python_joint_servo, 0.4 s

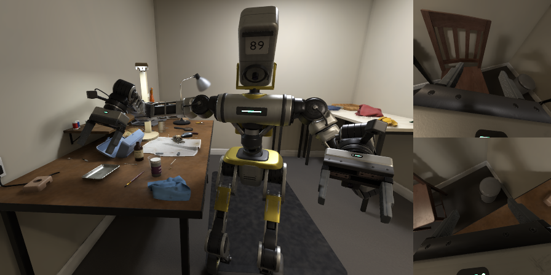R joints 24 81 -2 116 -111 83 26, 454 -435 228, 61 -13 -79, -6 -99 11, 110. L joints 25 36 -8 126 -146 72 17, 530 228 213, 89 -24 -39, -26 -97 0, 80. Torso joints 295. Base. Camera 900 82 424, -91 -31 -28, -32 95 0
right.servo_j([0.418, 1.417, -0.028, 2.021, -1.942, 1.456, 0.455])
right.gripper.move(0.110)
left.servo_j([0.434, 0.625, -0.133, 2.203, -2.550, 1.251, 0.289])
left.gripper.move(0.080)
torso.move(0.295)
base.move(0.000, 0.000, 0.000)

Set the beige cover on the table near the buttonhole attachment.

right.servo_j([0.446, 1.523, -0.159, 1.853, -2.059, 1.621, 0.659])
